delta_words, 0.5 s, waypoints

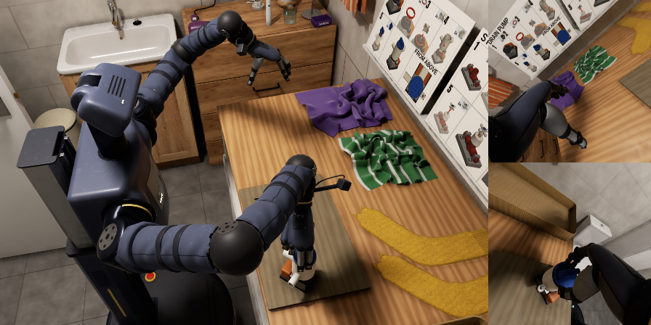R 92 903 542, 0 100 0, -10 0 -100, 50, tips 14 13 124, 24 78 125, 6 78 125, -10 43 56, -22 42 51. L 30 761 1085, 0 100 0, -99 0 -14, 96, tips 15 12 123, 21 -106 124, 4 -106 125, -13 -107 122, -28 -104 102. Camera 1050, -4 72 69, 100 6 0

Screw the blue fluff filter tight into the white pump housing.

R right 2 down 1 away 1 cw 3 close 14t501508499i499496500m500496499r500500500l501499501 L right 1
